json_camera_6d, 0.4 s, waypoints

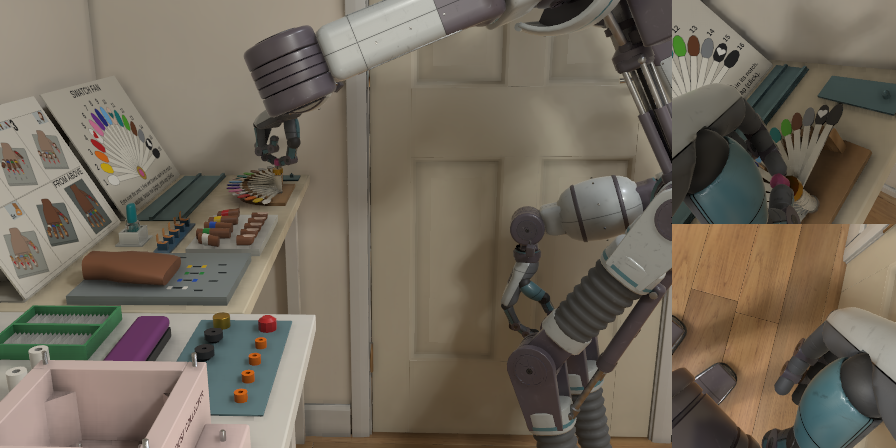R 500 250 1807, 60 80 -2, -71 54 46, 37, tips 21 29 153, 30 87 155, 6 87 154. L -137 -135 1718, -1 95 30, 82 18 -54, 1, tips 24 -42 133, 27 -72 135, 9 -55 82. Base. Camera 1204, -2 -96 -28
{"right": {"position": [0.500, 0.250, 1.807], "rotation": [-0.380, 0.256, -0.889, -0.706, 0.541, 0.458], "gripper": 0.037, "thumb": [0.021, 0.029, 0.153], "index": [0.030, 0.087, 0.155], "middle": [0.006, 0.087, 0.154]}, "left": {"position": [-0.137, -0.135, 1.718], "rotation": [0.572, -0.238, 0.785, 0.820, 0.178, -0.544], "gripper": 0.001, "thumb": [0.024, -0.042, 0.133], "index": [0.027, -0.072, 0.135], "middle": [0.009, -0.055, 0.082]}, "base": [0.000, 0.000, 0.000]}

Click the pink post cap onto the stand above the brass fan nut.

{"right": {"position": [0.499, 0.250, 1.807], "rotation": [-0.380, 0.256, -0.889, -0.705, 0.542, 0.457], "gripper": 0.037, "thumb": [0.022, 0.029, 0.153], "index": [0.030, 0.087, 0.154], "middle": [0.006, 0.087, 0.154]}, "left": {"position": [-0.137, -0.131, 1.719], "rotation": [0.572, -0.238, 0.785, 0.820, 0.177, -0.544], "gripper": 0.000, "thumb": [0.025, -0.048, 0.131], "index": [0.028, -0.067, 0.133], "middle": [0.009, -0.056, 0.080]}, "base": [0.000, 0.000, 0.000]}
